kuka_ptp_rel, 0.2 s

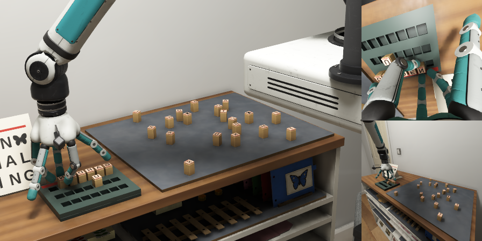R joints -43 64 75 0 41 26, 524 428 895, 0 0 -100, 96 29 0, 24, tips 0 -20 147, 109 -35 133, 12 16 147, -12 17 148, -109 -36 132. Torso joints 840. Base. Camera -535 853 1444, 76 -54 -36, -59 -80 -4

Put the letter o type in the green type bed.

PTP_REL {A1 0.19, A2 -1.75, A3 1.12, A4 0.00, A5 0.63, A6 -0.19}
GRIP(34.8)
SET_thumb({thumb_x 0.0, thumb_y -1.5, thumb_z -1.1})
SET_index({index_x 0.8, index_y -0.1, index_z -1.8})
SET_middle({middle_x 0.4, middle_y 1.5, middle_z 0.0})
SET_ring({ring_x -0.3, ring_y 0.4, ring_z -0.3})
SET_little({little_x -2.1, little_y -1.0, little_z -1.6})
